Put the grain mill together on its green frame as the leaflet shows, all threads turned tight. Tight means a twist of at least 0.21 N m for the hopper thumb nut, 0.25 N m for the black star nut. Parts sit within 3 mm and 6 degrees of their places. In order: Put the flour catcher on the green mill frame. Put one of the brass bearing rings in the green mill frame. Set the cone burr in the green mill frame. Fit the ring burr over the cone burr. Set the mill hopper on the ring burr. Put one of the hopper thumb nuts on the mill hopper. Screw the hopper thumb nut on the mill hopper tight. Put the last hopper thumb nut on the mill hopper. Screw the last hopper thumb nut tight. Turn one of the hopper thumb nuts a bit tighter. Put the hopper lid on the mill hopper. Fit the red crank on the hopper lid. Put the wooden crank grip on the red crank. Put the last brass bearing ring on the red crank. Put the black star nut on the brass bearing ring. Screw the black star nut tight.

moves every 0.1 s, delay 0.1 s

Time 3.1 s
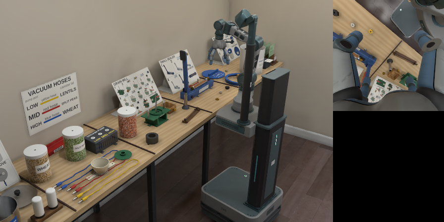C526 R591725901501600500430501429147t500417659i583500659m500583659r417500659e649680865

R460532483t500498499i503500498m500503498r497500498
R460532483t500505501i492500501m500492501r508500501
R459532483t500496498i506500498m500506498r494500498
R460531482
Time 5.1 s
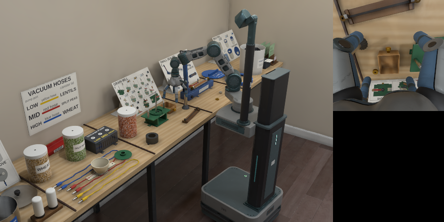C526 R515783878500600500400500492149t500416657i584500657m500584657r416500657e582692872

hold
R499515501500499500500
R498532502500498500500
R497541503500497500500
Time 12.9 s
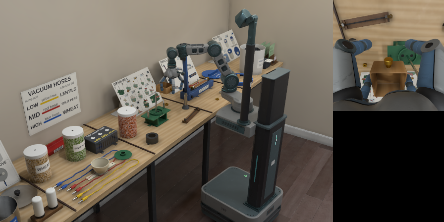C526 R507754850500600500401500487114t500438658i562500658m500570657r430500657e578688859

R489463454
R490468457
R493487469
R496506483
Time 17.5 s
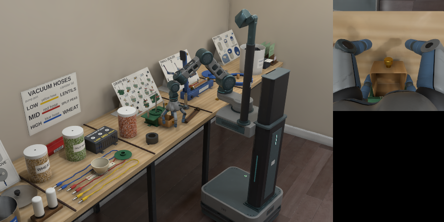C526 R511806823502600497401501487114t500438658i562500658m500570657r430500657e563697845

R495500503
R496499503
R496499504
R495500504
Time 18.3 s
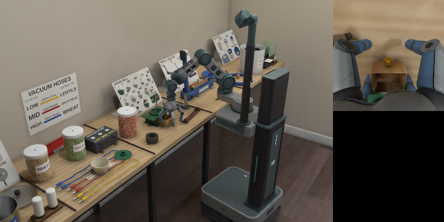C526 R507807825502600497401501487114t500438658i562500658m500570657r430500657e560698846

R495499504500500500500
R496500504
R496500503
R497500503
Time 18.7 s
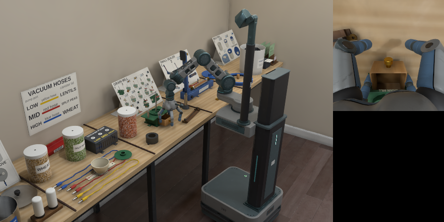C526 R505807827502600497401501487114t500438658i562500658m500570657r430500657e559699846

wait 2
R500499500
hold
R500500500
R500503500502500501500
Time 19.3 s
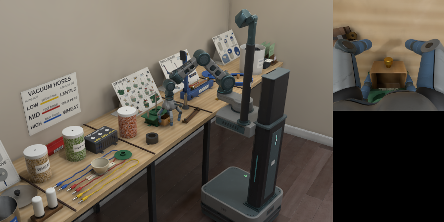C526 R504806828502600497401501487114t500438658i562500658m500570657r430500657e559699847

R500505500503500502500t500491500i509500500m500456496r544500496
R500504499502500502500t500479500i521500500m500468503r532500503
Rt500480500i522500500m500472505r528500505
Rt500486500m500475505r526500505
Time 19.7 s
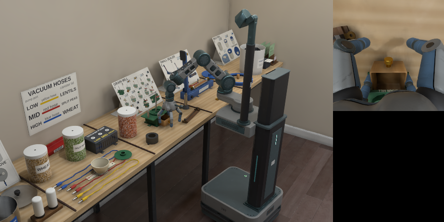C526 R504808827500600500401499486128t500423658i575500658m500571659r429500659e559699845

Rm500477503r523500503
Rm500480502r520500502
Rm500483502r518500502
Rm500486502r515500502
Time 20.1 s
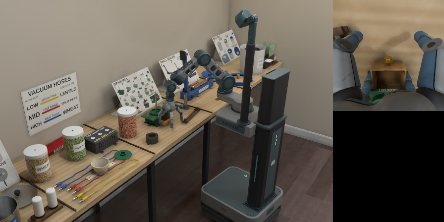C526 R504807827499600500401499487138t500414658i586500658m500572662r428500662e560699845

Rm500488501r512500502
Rm500491501r510500501
Rm500493500r507500501
R500500500500500500500m500496500r505500500
Rm500498499r502500499
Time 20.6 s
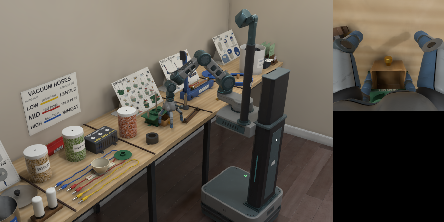C526 R504807827498600501401499487140t500414658i586500658m500573661r427500662e560699845

R500500500m500500499r500500499
Rm500502498r498500498
Rm500504498r496500498
Rt500498499i502500499m500509498r492500498
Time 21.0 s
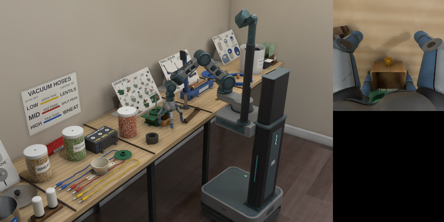C526 R504807827499600500401499487142t500414658i586500658m500575660r425500660e560699845

Rm500511498r490500498
Ri502500500m500510499r490500499
Rt500499500m500506499r493500499
R500500500
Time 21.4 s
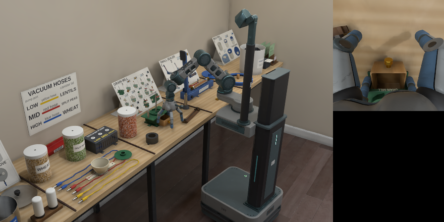C526 R504807827499600500401499487156t500412657i588500658m500587658r413500658e560699845

Rm500502499r497500499
hold
hold
Rt500498500i502500500m500505499r495500499
Rr494500499
Ri502500500m500506499r494500499
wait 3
R500500500m500503499
hold
hold
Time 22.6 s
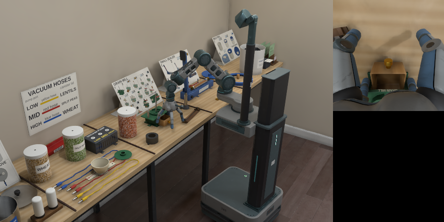C526 R505808827499600500401499487160t500410657i591500657m500592657r408500657e560699845

Rr498500499
R500500500m500502500
Rr499500499
Rm500501500
Rr500500499
Rt500497500i502500500m500503499r497500499
hold
Ri502500500
Rr497500500
hold
Rm500501500
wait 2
R510503494499500498500t500506500i495500500m500495500r505500500
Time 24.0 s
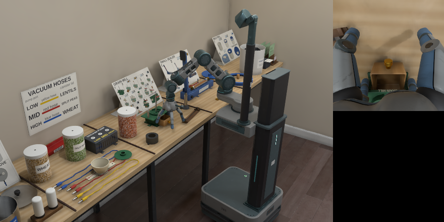C526 R505808827499600500401499487160t500407657i593500657m500594657r406500657e560699845

R521505486m500494500r506500500
R527504478t500505500i495500500
R525502475t500503500i496500500m500496500r505500500
R520503471500500499500t500503501i496500501m500496501r504500501
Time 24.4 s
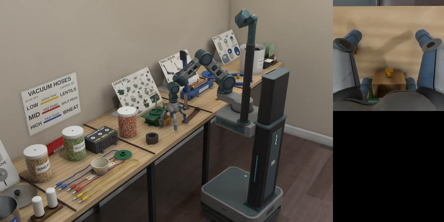C526 R513809820500600500401500487156t500413657i588500658m500588658r411500657e564696841

R511503467t500509502i487500503m500488503r513500503
R499503465t500502501i497500501m500497501r503500501
R488503469t500505501i492500502m500492502r509500502
R482503483t500495499i506500498m500505498r495500498
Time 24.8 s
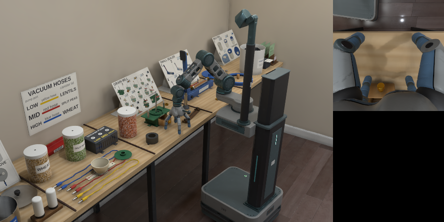C526 R516810807501600500401501487144t500418659i580500659m500581659r419500659e561698833

R482502496
R484500506
R486499509
R487500510
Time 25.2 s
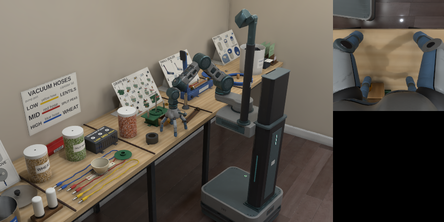C526 R508811805501600500401501487151t500415658i585500658m500585658r416500658e557701833

R487500510
R487500510
R487500510
R487500510
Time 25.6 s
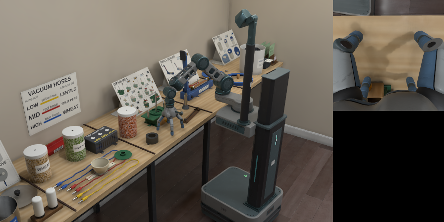C526 R503811809501600500401501487152t500414658i585500658m500586658r415500658e554702834

R488500510
R493500506
hold
hold
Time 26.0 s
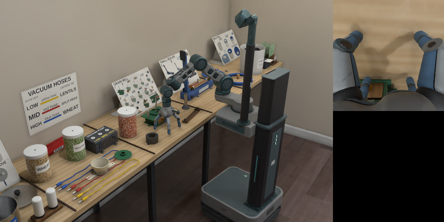C526 R499811812501600500401501487152t500414658i585500658m500586658r415500658e552703835

hold
hold
R503496498
R506492495
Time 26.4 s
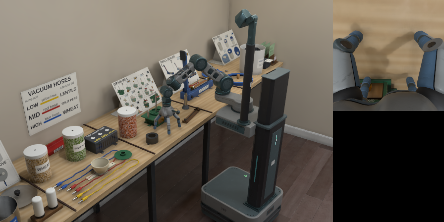C526 R499810812501600500401501487152t500414658i585500658m500586658r415500657e553703835

R506484496
R503476499t500505500i495500500m500494500r506500500
R504465504t500511500i488500500m500488500r512500500
R508460510r512500500
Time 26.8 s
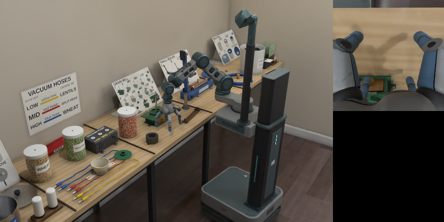C526 R501801812501600500401501487142t500420658i580500658m500580658r420500658e558698837

R521469525t500510500i489500500m500489500r511500500
R534483541t500510500i489500500m500489500r512500500
R540493550t500510500i489500500m500489500r512500500
R542498551t500510500i489500500m500489500r511500500
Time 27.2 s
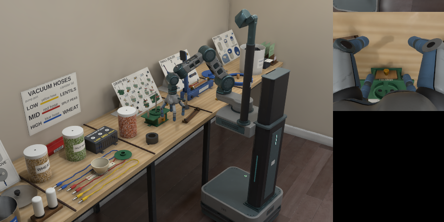C526 R513792827500600500401500487115t500433658i567500658m500567658r434500658e572689848

R542500550t500510500i489500500m500489500r512500500
R542500550t500510500i489500500m500489500r512500500
R542500551t500511500i488500500m500489500r512500500
R542500551t500512500i488500500m500488500r512500500
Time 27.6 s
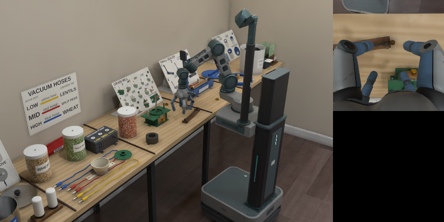C526 R531792848500600499401500487090t500445658i554500658m500555658r448500658e588684860

R541500550t500512500i488500500m500488500r512500500
R542500550t500513500i487500500m500487500r513500500
R541500550t500514499i487500499m500487499r513500499
R541500551t500512500i487500500m500487500r507500500
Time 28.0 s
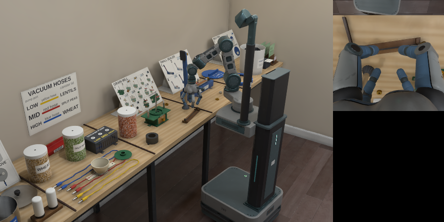C526 R549792869500600499401500486060t500461658i540500658m500540658r462500658e605681869

R541501551t500507500i494500500m500494500r505500500
R541502551t500504500i495500500m500495500r504500500e532500513
R541503550t500504499i496500499m500496499r505500499
R542503551t500501500i498500500m500498500r502500500
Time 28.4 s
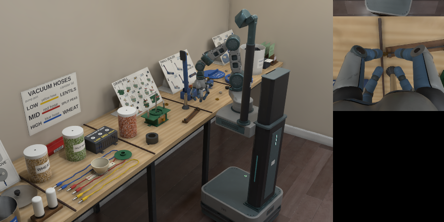C526 R566792891501600499401500486044t500469658i532500658m500532658r468500657e618681874

R541504551m500499500
R541504551t500499500
R541504550
R541504550
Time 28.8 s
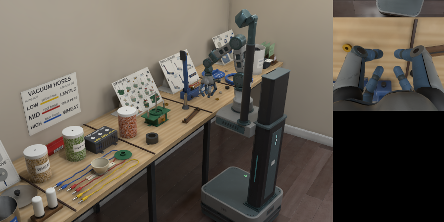C526 R584794912501600499401501487043t500469658i531500658m500531658r469500657e626682879

R540503549
R538503547
R532503540
R525502531
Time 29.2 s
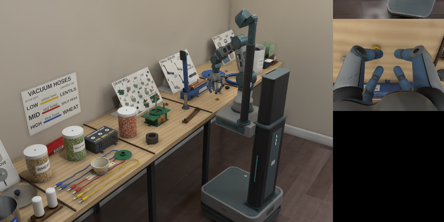C526 R599796932501600499401501487043t500469658i531500658m500531658r469500658e630684887

R514501518
hold
hold
hold
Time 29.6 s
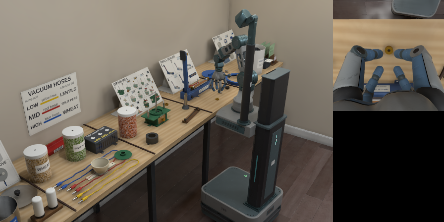C526 R603796937501600500401501487043t500469658i531500658m500531658r469500658e631685889

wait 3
R499500500
hold
R499500500
hold
hold
